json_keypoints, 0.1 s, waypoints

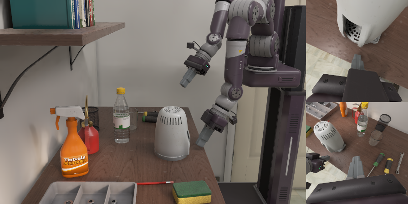R 398 253 972, 58 34 -74, 63 -76 15, 0. L 349 443 789, 48 12 -87, 27 -96 1, 0. Camera 529 1469 1246, 0 -96 -28, -100 0 1
{"right": {"points": [328.8, 212.0, 1061.2, 391.8, 260.2, 970.6, 404.5, 245.0, 973.6]}, "left": {"points": [290.6, 428.3, 892.6, 351.4, 433.2, 788.8, 346.1, 452.5, 788.5]}}

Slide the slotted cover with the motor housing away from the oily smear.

{"right": {"points": [328.7, 212.3, 1060.4, 379.3, 275.9, 967.2, 417.1, 230.1, 975.8]}, "left": {"points": [294.4, 428.0, 889.4, 360.6, 413.6, 785.9, 344.5, 471.4, 785.0]}}
